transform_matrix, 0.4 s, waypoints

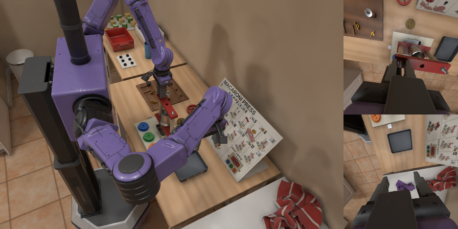R 440 -301 1108, -1 0 -100, 98 21 -1, 70. L 361 77 1021, 0 0 -100, 20 -98 0, 23. Base. Camera 159 -769 1825, 20 64 -74, 97 -24 5
right matrix: -0.206 0.979 -0.007 0.440 0.979 0.206 0.002 -0.301 0.003 -0.006 -1.000 1.108; gripper: 0.070
left matrix: 0.981 0.196 -0.003 0.361 0.196 -0.981 -0.004 0.077 -0.004 0.003 -1.000 1.021; gripper: 0.023
base: 0.000 0.000 0.000

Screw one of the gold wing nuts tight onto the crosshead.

right matrix: -0.206 0.979 -0.006 0.439 0.979 0.206 0.002 -0.300 0.003 -0.006 -1.000 1.108
left matrix: 0.973 0.230 0.002 0.324 0.230 -0.973 -0.002 0.118 0.001 0.003 -1.000 1.065
